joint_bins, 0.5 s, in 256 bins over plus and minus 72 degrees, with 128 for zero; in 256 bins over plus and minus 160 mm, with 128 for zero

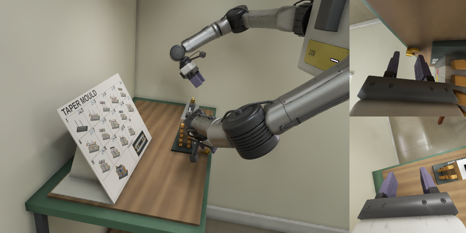R joints 85 68 -119 80 114 -98 24, 362 -511 201, -68 21 -71, 29 96 0, 55. L joints 51 1 -98 72 93 -51 111, 339 -170 40, -41 -50 -77, 78 -63 0, 38. Torso joints 470. Base. Camera 532 766 542, -5 -92 -38, -100 2 8

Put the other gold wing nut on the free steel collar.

128 128 128 128 128 128 128 149 127 128 128 126 128 128 126 0 128 128 128 128
